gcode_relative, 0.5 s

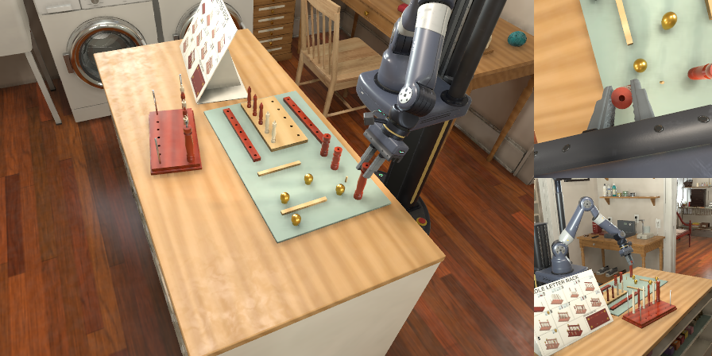R 431 348 118, 44 0 -90, 1 -100 0, 23. Base. Camera 1029 966 891, -32 -63 -71, -91 41 4

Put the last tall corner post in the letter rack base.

G91 G1 X5.6 Y-9.7 Z41.3 A-0.1 B0.1 C-0.3 S0.0
